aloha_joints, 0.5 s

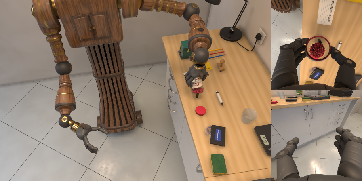R joints 12 0 65 78 -55 -10, 624 -49 11, 52 80 -29, 85 -52 10, 105, tips 0 -62 145, 23 60 147, 0 60 147, -23 60 147. L joints -6 69 102 67 -96 -73, 399 544 149, -12 5 -99, -9 99 6, 64, tips 0 45 145, 23 -29 146, 0 -37 147, -23 -33 146. Torso joints 917. Camera 1206 167 1165, -62 2 -79, 12 99 -7
[-0.105, 1.212, 1.787, 1.176, -1.675, -1.276, 0.51, 0.000, 0.045, 0.145, 0.023, -0.029, 0.146, 0.000, -0.037, 0.147, -0.023, -0.033, 0.146, 0.212, -0.002, 1.136, 1.364, -0.960, -0.177, 0.83, 0.000, -0.062, 0.145, 0.023, 0.060, 0.147, 0.000, 0.060, 0.147, -0.023, 0.060, 0.147, 0.917]

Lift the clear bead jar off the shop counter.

[-0.090, 1.204, 1.744, 1.406, -1.536, -0.826, 0.39, 0.000, 0.026, 0.143, 0.023, -0.019, 0.144, 0.000, -0.026, 0.145, -0.023, -0.022, 0.145, 0.213, -0.002, 1.135, 1.364, -0.960, -0.178, 0.84, 0.000, -0.062, 0.145, 0.023, 0.061, 0.147, 0.000, 0.061, 0.147, -0.023, 0.061, 0.147, 0.917]
